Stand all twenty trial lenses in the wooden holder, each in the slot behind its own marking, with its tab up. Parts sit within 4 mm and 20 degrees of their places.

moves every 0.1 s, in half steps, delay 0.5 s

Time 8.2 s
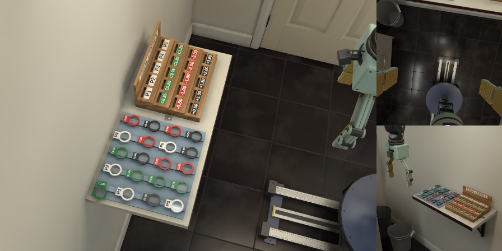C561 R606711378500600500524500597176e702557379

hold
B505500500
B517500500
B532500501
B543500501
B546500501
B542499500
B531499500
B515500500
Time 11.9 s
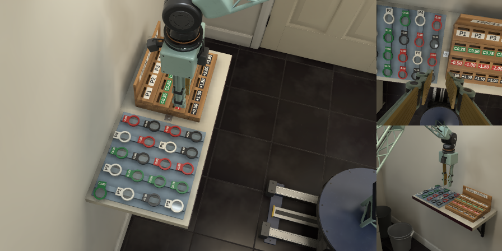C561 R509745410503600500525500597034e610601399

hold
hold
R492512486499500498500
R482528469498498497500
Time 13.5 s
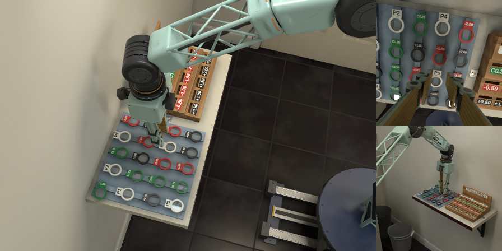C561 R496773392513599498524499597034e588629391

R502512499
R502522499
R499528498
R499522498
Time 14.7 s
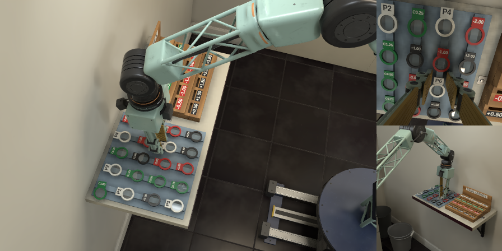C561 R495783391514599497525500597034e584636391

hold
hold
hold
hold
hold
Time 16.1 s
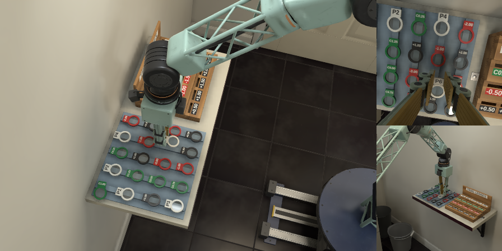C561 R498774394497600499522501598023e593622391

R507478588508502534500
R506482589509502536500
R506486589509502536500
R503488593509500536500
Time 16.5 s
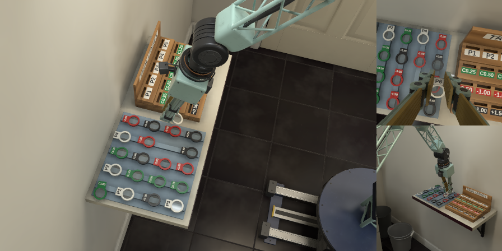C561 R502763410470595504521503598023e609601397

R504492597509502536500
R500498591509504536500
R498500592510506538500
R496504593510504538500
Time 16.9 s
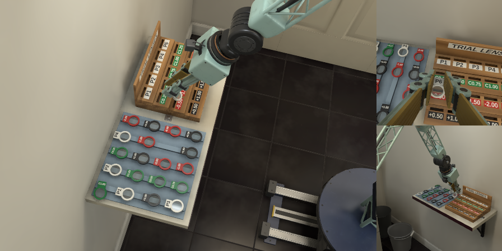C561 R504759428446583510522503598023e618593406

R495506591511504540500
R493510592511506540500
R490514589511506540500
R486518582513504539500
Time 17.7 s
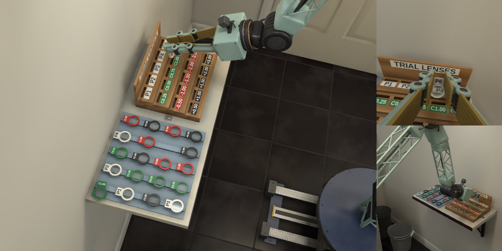C561 R504758468412542521524502597023e613607434

R495510503
R497502499
hold
hold
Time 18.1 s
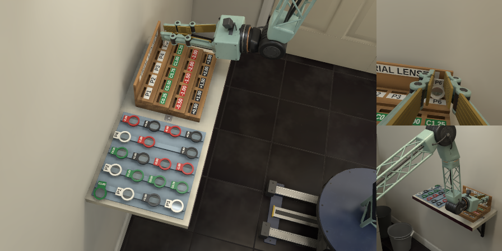C561 R501761482405519524525500597023e604628449

hold
R496502500
R493504500
R495512499
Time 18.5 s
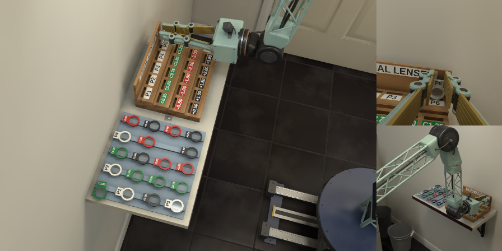C561 R500763483404513525525500597023e600635452

R497516499
R500512500
hold
hold
hold
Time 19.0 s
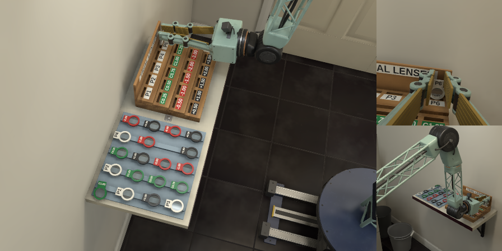C561 R499763483404514524525500597023e600636452

R500510500
R500518500
R500516500
hold
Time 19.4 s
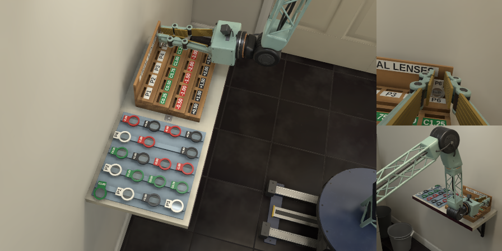C561 R499765483404513525525500597023e599638452

R500504500
hold
hold
hold
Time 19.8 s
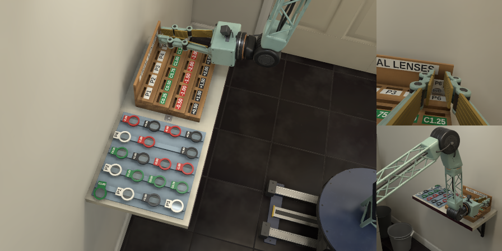C561 R498767483404514525525500597023e598639452

R500500500500500500511
hold
hold
hold
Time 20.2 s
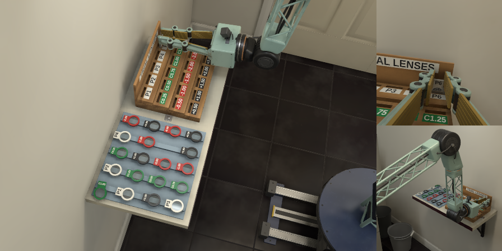C561 R498768483404512525525500597023e598641453

R503498498499500498500
R516486491498502492500
R531472477494502485500
R532464451490500476500
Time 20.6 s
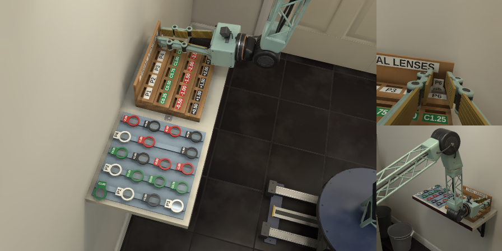C561 R498768483404514525525500597034e598640453

R526466425487498470500
R515472403488496468500
R508482398488494468500
R503488394487494466500
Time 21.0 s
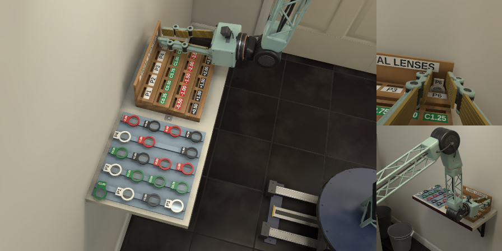C561 R500767482404516525525500597034e599638452

R502492392489494465500
R499496392490494467500
R498498393490496467500
R499500394488496468500
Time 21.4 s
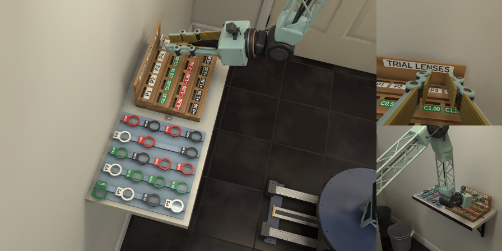C561 R506760467409535522524503597034e607616438

R498502393488494468500
R497506395490496467500
R496506394492496466500
R494506395491496468500
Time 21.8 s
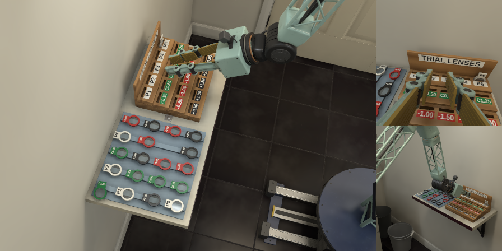C561 R506759444419556515522506597034e614601420

R495510396491496468500
R494514395493498467500
R494516390493498467500
R494518383494496469500
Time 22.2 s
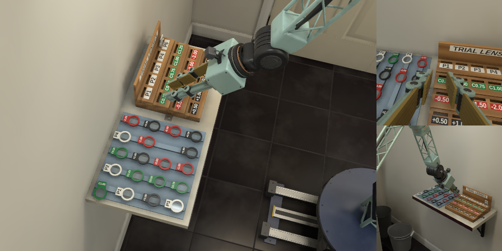C561 R506760421434574509521508597034e618593404

R494518390494498469500
R492520396494498469500
R491524394494498469500
R491530397494498469500
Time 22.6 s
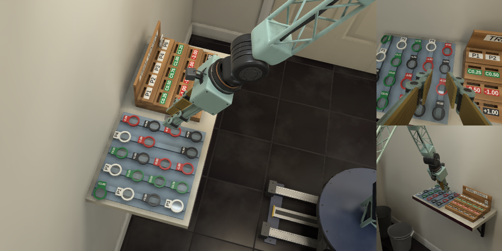C561 R505761399453588504522508597034e617593392

R492532398494500469500
R491534408494500469500
R490536423495502471500
R489536449495502475500
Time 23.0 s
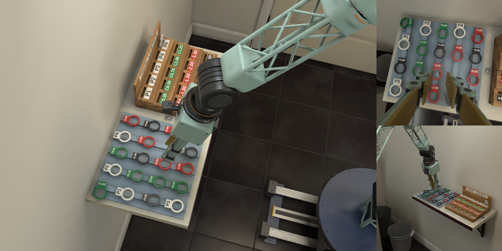C561 R504765374476597501522505597034e609601379

R492532470496502481500
R496520489
R498510497
hold
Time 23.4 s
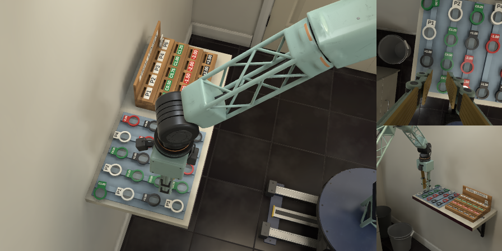C561 R502770353499600499523502597034e598617368

hold
hold
hold
R498512501
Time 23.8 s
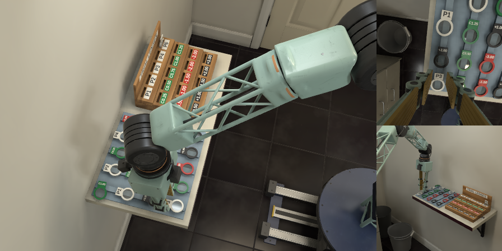C561 R501776345514599498525499597034e589631363

R498524501
R500528500
R502522499
R500512500
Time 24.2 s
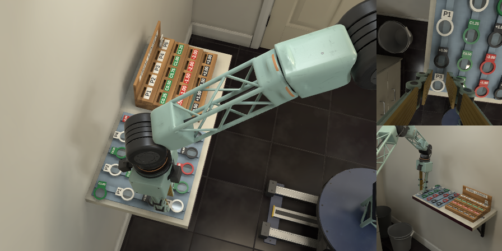C561 R501776345513599497525500597034e589631364

R500508500
hold
R500500500500500500479
hold
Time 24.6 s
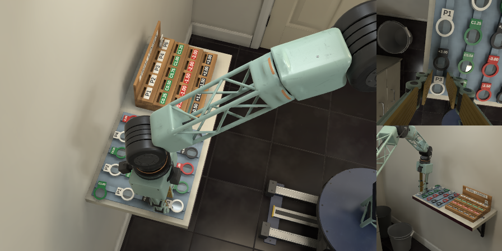C561 R501781345513599497525500597034e588633364

hold
hold
hold
hold
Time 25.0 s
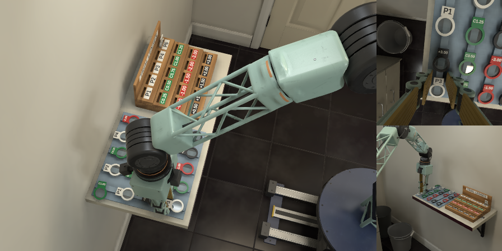C561 R501783345513599497525500597034e587634363

hold
hold
R505478504499498510500
R512456512498498520500
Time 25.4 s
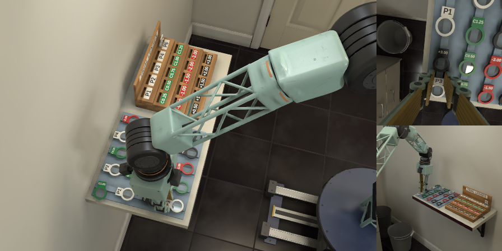C561 R501782345513599497525500597023e587634363

R518438531497498527500
R516440551499498531500
R513442574500500532500
R507446591501502534500
R503458600504502535500
R502466603505502536500
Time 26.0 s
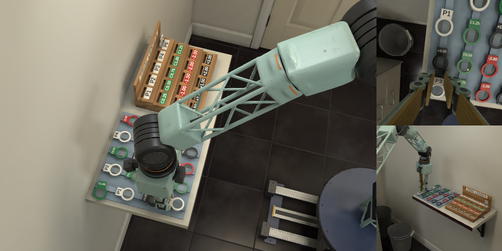C561 R502778346506600496524502597023e592626365

R499474605508504537500
R497478606508504537500
R496484604508504534500
R495488607509504536500
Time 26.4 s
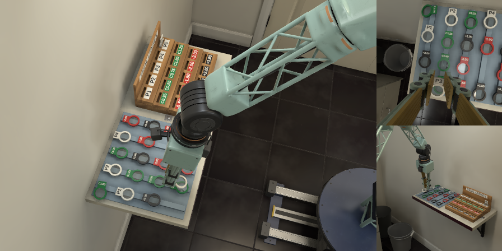C561 R504766361481598495522509597023e607603374

R492492613509504536500
R490496617509506536500
R486498608512506537500
R486502608515506538500
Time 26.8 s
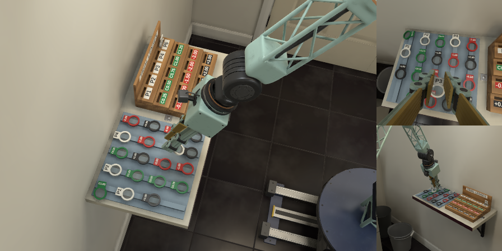C561 R504759384454589499521512597023e617592386

R485504609515508538500
R483506605515508538500
R481510606517508537500
R476512606518508538500
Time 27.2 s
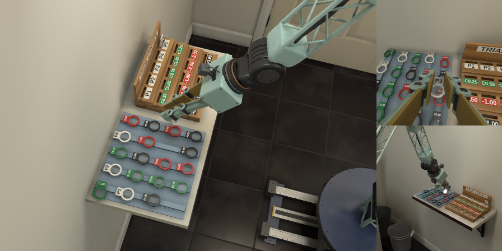C561 R503757407432573505520512597023e618592397

R473518597516508539500
R475522584516506539500
R476522562516506535500
R479524540513504527500
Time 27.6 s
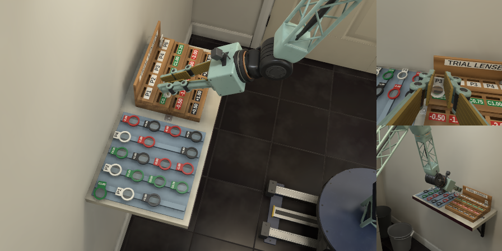C561 R500757431416553514521508597023e611602411

R483518519507502517500
R492510507502502508500
R497504499
hold
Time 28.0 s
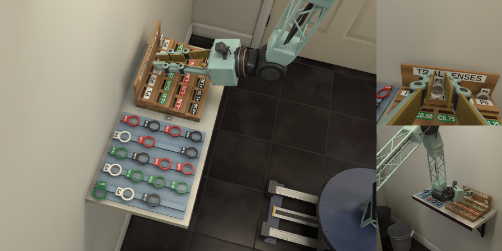C561 R496759452406527522524503597023e599621426

hold
hold
R496508500
R493514500
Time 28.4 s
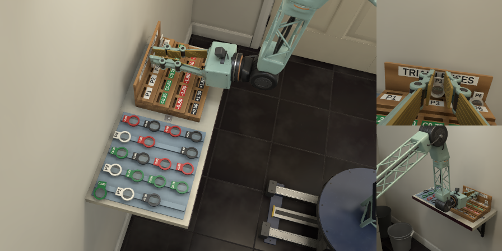C561 R493763458404513525525500597023e592635431

R496520500
R500520500
R502522499
R500522500
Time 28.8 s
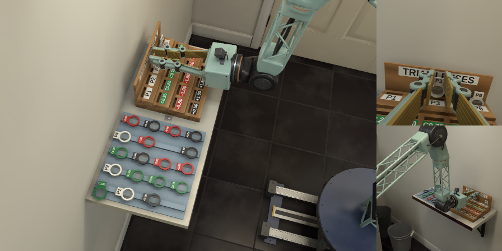C561 R493763458404514525525500597023e592635430

R500514500
R500508500
hold
hold
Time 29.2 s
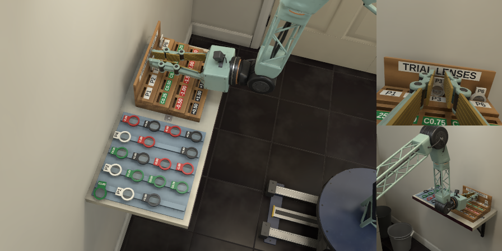C561 R492767458404513525525500597023e590638431

R500502500499500498511
hold
hold
hold
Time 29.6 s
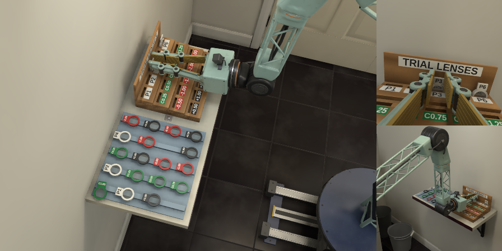C561 R492769458404513525525500597023e589641431

R503498498
R518486494498500492500
R533472485493500483500
R538458466489500477500
R533456449486498471500
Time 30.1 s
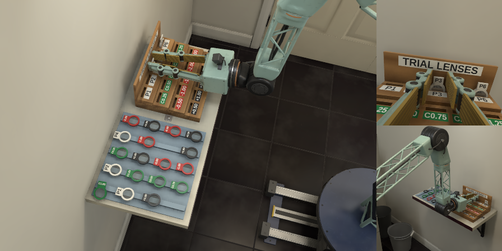C561 R492770458404514525525500597034e589641431

R518460427486496469500
R501468411485494467500
R483482399484492465500
R476488398486492464500
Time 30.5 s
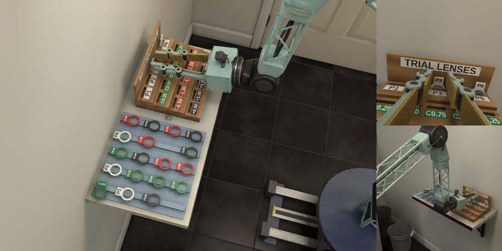C561 R496766456405519525525501597034e592633430

R473494398486492464500
R469500400486492464500
R468504401488494463500
R465508400489494465500
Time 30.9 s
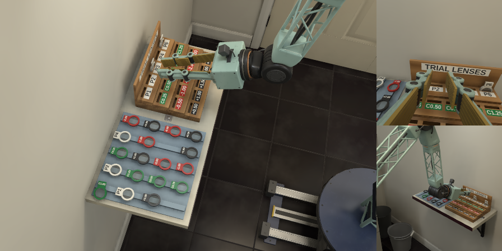C561 R500759441411540519523506597034e605610418

R465510400489494465500
R462514404491496464500
R461518405493498465500
R460522400494498466500
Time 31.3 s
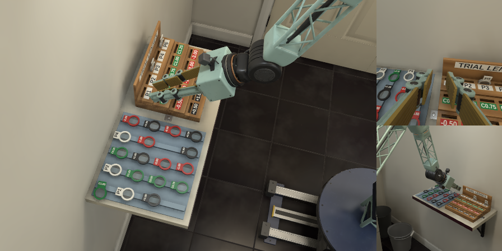C561 R494758419423563510521510597034e612599403

R463524392494498466500
R459526399494498466500
R460532408495500468500
R460534412496500470500
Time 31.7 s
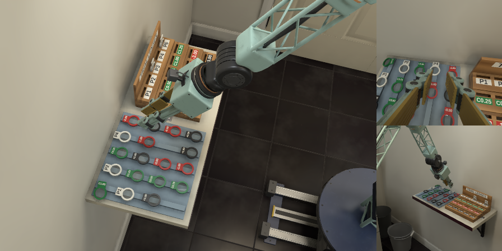C561 R486759398442581503521511597034e610600392

R465534423496500473500
R469534439498502476500
R474534451499504478500
R478534462498504480500
